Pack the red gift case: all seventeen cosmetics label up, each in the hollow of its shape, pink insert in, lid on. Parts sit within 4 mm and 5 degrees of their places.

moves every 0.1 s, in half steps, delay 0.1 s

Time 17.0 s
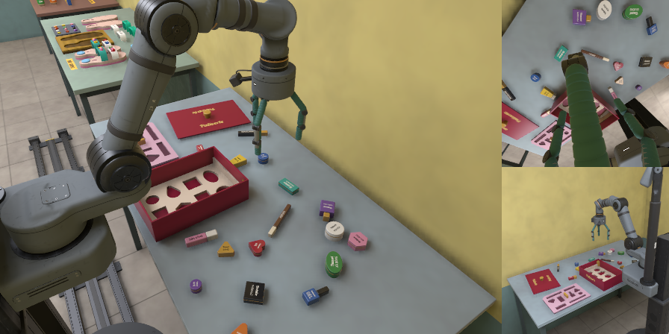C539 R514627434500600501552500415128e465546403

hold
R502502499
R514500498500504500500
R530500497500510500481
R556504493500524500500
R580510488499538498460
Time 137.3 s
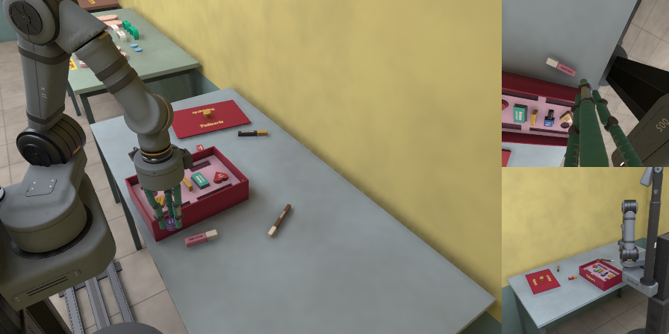C539 R451658395501600499510499401028e415540399

R431496617502468501500e435504520
R433502617502470499500
R436510612502472499500
R446526592502480501500
R459538571502488501500
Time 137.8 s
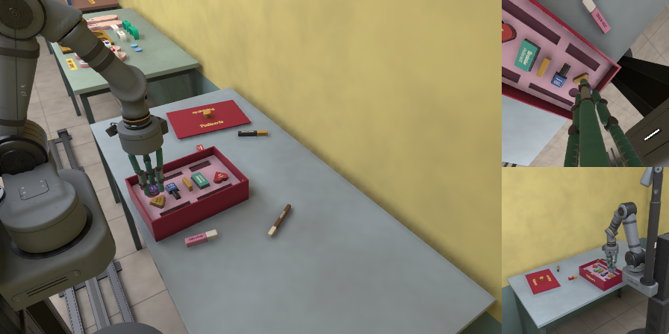C539 R436658423502600499535498406028e400540407

R476536543504494501500
R489528518
R497516505502500501500
R501508502
hold
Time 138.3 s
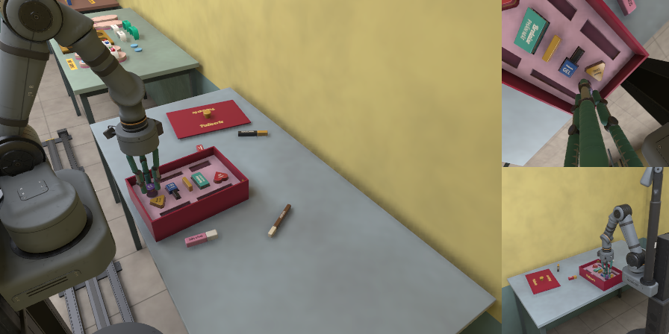C539 R430666433501600500540500408028e402544413

hold
hold
hold
R500504500
R500508500
R500510500
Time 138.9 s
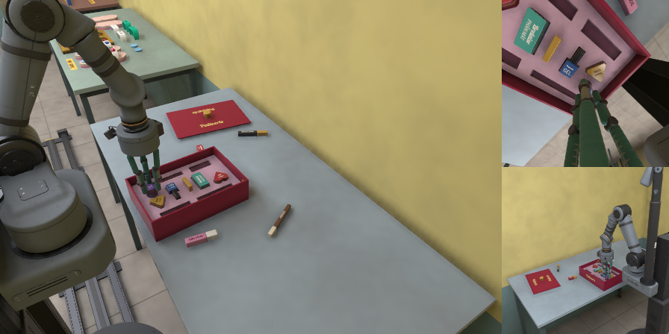C539 R430667433501600500540500408028e402544414

R500510500
R500510500
R500510500
R500510500
R500508500
